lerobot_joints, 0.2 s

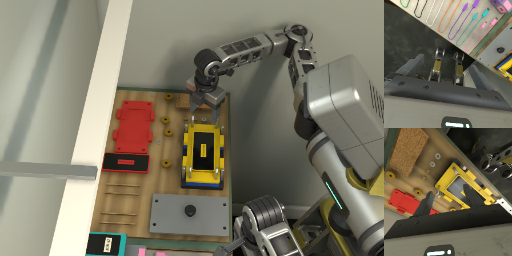R joints 88 110 -84 121 -87 93 -21, 251 -474 946, 0 0 -100, -53 85 0, 71. L joints 109 30 -81 111 -68 100 -95, 347 75 1076, 0 0 -100, 0 -100 0, 110. Torso joints 380. Base. Camera 655 486 2103, -23 -60 -76, -95 31 4
{"right_j1.pos": 88.2, "right_j2.pos": 110.2, "right_j3.pos": -84.3, "right_j4.pos": 120.8, "right_j5.pos": -87.3, "right_j6.pos": 93.3, "right_j7.pos": -21.5, "right_grip.pos": 65, "left_j1.pos": 109.2, "left_j2.pos": 29.9, "left_j3.pos": -81.2, "left_j4.pos": 111.2, "left_j5.pos": -67.5, "left_j6.pos": 100.5, "left_j7.pos": -95.4, "left_grip.pos": 100, "t1.pos": 379.8, "forward.pos": 0.0, "left.pos": 0.0, "turn_left.pos": 0.0}

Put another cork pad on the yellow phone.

{"right_j1.pos": 87.2, "right_j2.pos": 112.0, "right_j3.pos": -83.9, "right_j4.pos": 116.9, "right_j5.pos": -87.6, "right_j6.pos": 93.0, "right_j7.pos": -18.7, "right_grip.pos": 65, "left_j1.pos": 109.2, "left_j2.pos": 29.9, "left_j3.pos": -81.2, "left_j4.pos": 111.1, "left_j5.pos": -67.5, "left_j6.pos": 100.5, "left_j7.pos": -95.4, "left_grip.pos": 100, "t1.pos": 379.8, "forward.pos": 0.0, "left.pos": 0.0, "turn_left.pos": 0.0}
